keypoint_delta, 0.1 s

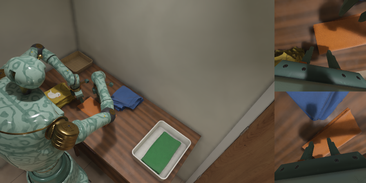R -155 1162 929, 0 100 -5, 44 -4 -90, 45. L -287 1169 923, 12 99 8, 46 1 -89, 45. Base. Camera 1249, 8 75 66, 99 -10 0

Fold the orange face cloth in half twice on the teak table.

R487502508495501497506500503 L496503496508498504498499499 B500500500
